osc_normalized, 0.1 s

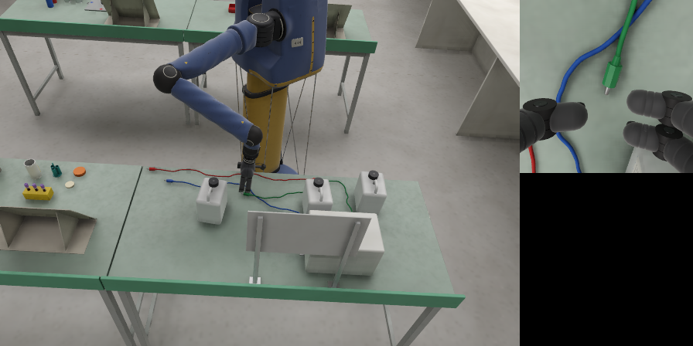R 465 -580 73, -7 -7 -99, 80 -61 -1, 31, tips 0 -27 159, 15 26 160, -15 26 160. Base. Camera 1557 -1356 1577, -54 43 -73, 58 81 5

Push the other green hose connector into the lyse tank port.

[0.013, 0.009, -0.017, 0.001, 0.001, -0.007, 0.59, 0.000, 0.000, 0.000, 0.000, 0.000, 0.000, 0.000, 0.000, 0.000, 0.000, 0.000, 0.000]
